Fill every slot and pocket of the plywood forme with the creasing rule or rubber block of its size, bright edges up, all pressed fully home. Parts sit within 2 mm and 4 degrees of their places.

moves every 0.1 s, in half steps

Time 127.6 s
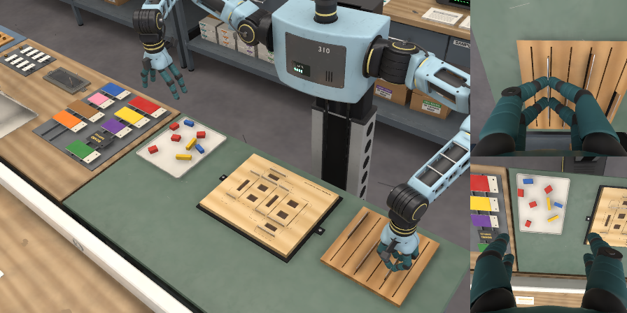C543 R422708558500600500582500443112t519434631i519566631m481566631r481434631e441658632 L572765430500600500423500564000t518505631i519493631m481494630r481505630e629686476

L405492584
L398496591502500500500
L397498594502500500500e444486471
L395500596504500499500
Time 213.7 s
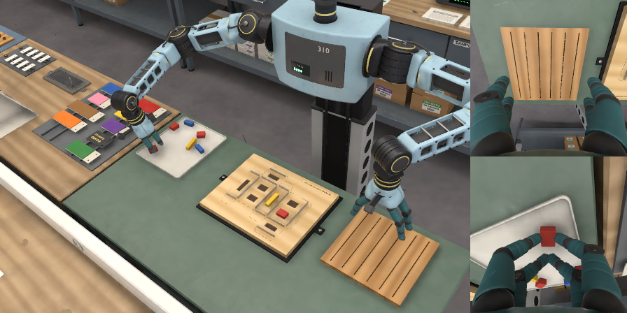C543 R399775568523597512453500588016t518484630i519515630m481505630r481495630e432706621 L566744446500600500423500564112t518566631i519434631m481434631r481566631e635685480

Rm500469477
hold
hold
R500484502
R502468500
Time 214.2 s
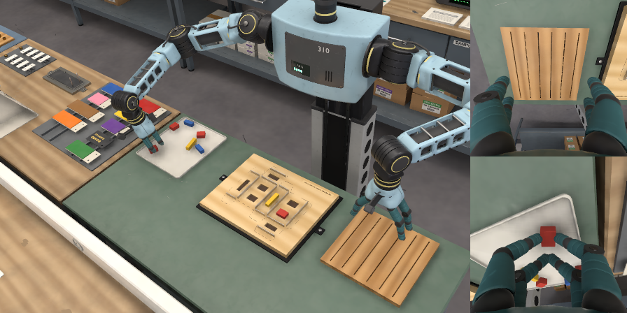C543 R399774568523597512453500588015t518484630i519515630m481505630r481495630e432706622 L566744446500600500423500564112t518566631i519434631m481434631r481566631e635685480

R511458494500506500500
R524456488500510500500
R546460473500518500500
R566468460500524498500
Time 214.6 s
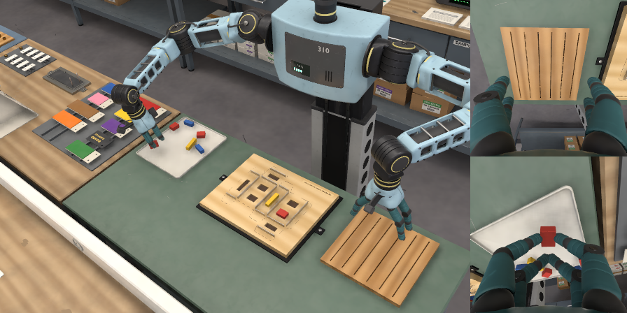C543 R403767565523597511458500591015t518484630i519515630m481505630r481495630e431703623 L566744446500600500423500564112t518566631i519434631m481434631r481566631e635685480

R589480443500528498500
R602490433500530498500
R611496427500530498500
R615498427500530498500
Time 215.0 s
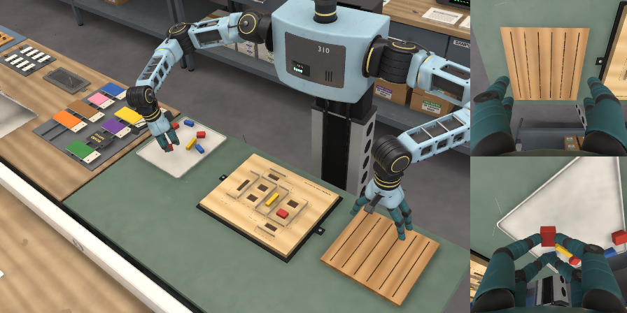C543 R419765554524597507475500597015t518484630i519515630m481505630r481495630e431705622 L566744446500600501423500564112t518566631i519434631m481434631r481566631e635685480

R615498427500530498500
R617498426500530500500
R615500425500530500500
R617500426500530498500
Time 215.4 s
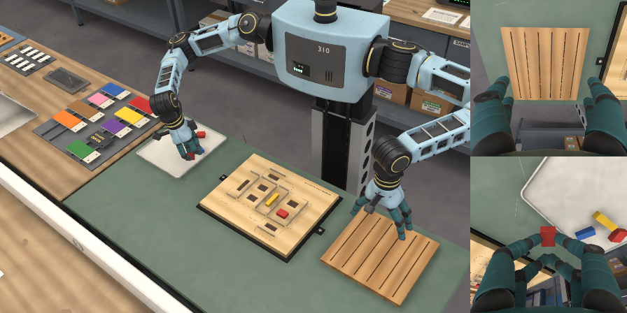C543 R439764541525597503493499600015t518484630i519515630m481505630r481495630e432711616 L566744446500600500423500564112t518566631i519434631m481434631r481566631e635685480

R615500427498528498500
R615498427498528498500
R613498427498528500500
R613500427500530500500
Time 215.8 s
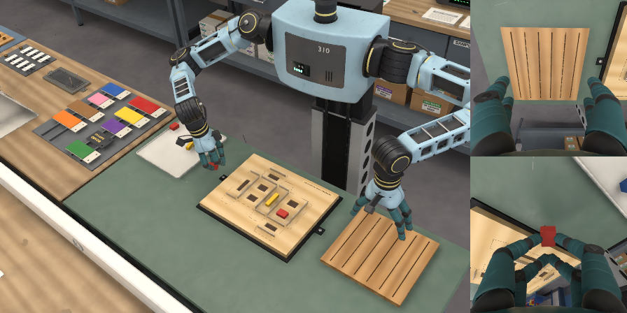C543 R459765527525597498510500599015t518484630i519515630m481505630r481495630e434719604 L566744446500600500423500564112t518566631i519434631m481434631r481566631e635685480

R613498427500530500500
R613500427498530498500
R613498429498530498500
R613498429498530498500
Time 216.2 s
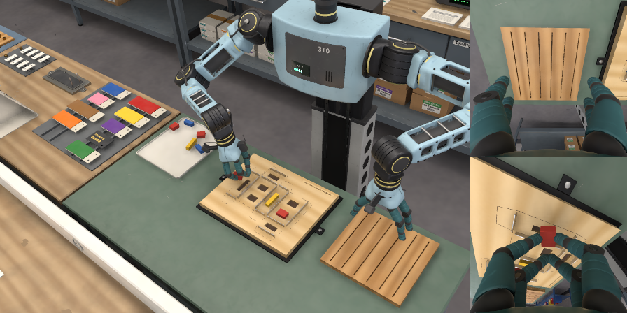C543 R479765513525597493528500596015t518484630i519515630m481505630r481495630e440726588 L566744446500600501423500564112t518566631i519434631m481434631r481566631e635685480

R613498429498530500500
R613498427498530500500i500466479
R613500429498528500500
R611500429498528500500
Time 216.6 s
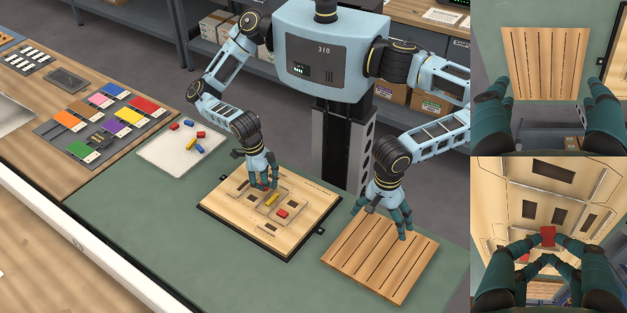C543 R499764500523597489545500589015t518484630i519515630m481505630r481495630e450730571 L566744446500600501423500564112t518566631i519434631m481434631r481566631e635685480

R599500440498530500500e574510428
R580500449498530500500e567508443
R557508465498526500500
R537516477498520498500
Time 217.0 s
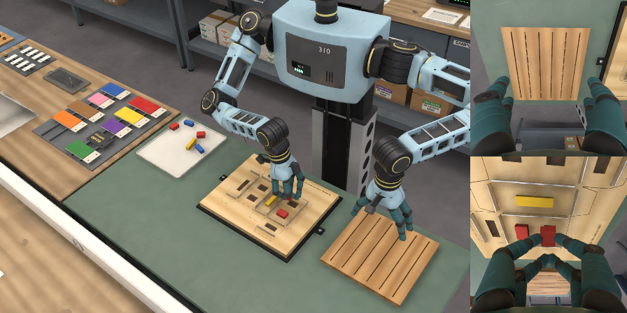C543 R515765489520597485560500580015t518484630i519515630m481505630r481495630e462731559 L566744446500600501423499564112t518566631i519434631m481434631r481566631e635685480

R517514491
hold
hold
hold
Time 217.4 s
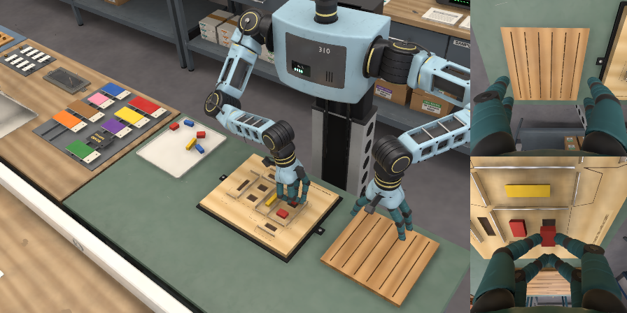C543 R517767488520597484563500577015t518484630i519515630m481505630r481495630e464732559 L566744446500600501423499564112t518566631i519434631m481434631r481566631e635685480

hold
hold
R497500505
hold
hold
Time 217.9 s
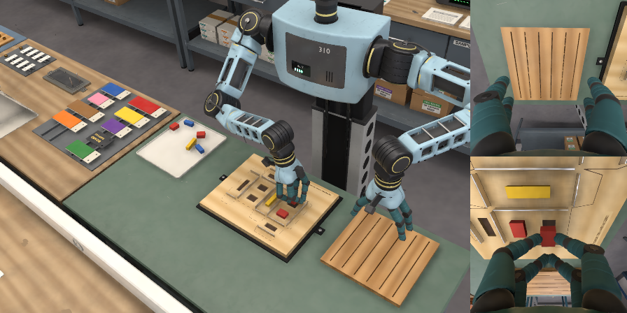C543 R517767488520597483563500577015t518484630i519515630m481505630r481495630e464732559 L566744446500600501423499564112t518566631i519434631m481434631r481566631e635685480

hold
hold
R497510507499500496500
R496518509497500492500
R496520509496500491500
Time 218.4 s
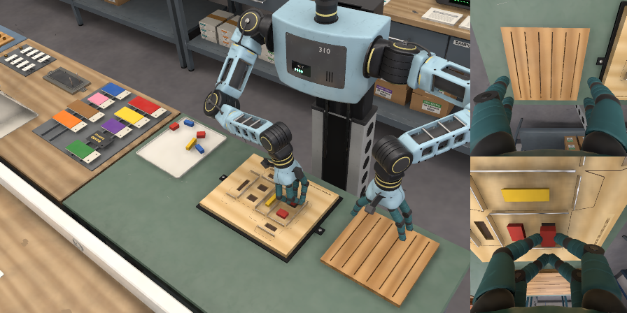C543 R516769489523596483563499577015t518484630i519515630m481505630r481495630e463733560 L566744446500600501423499564112t518566631i519434631m481434631r481566631e635685480

R499512504t500521491
R500508502
R502506500
R502506500
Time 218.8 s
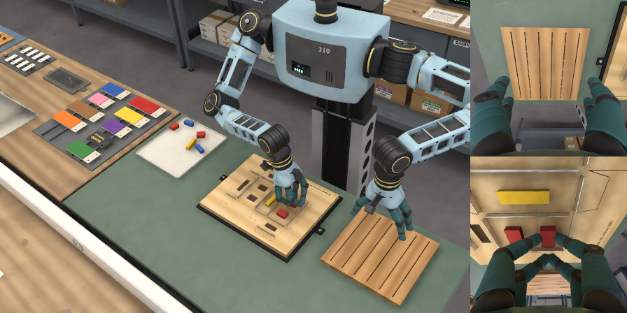C543 R516771489525595482563498577015t518484630i519515630m481505630r481495630e463734562 L566744446500600501423499564112t518566631i519434631m481434631r481566631e635685480

hold
R500504502
R499504504
hold
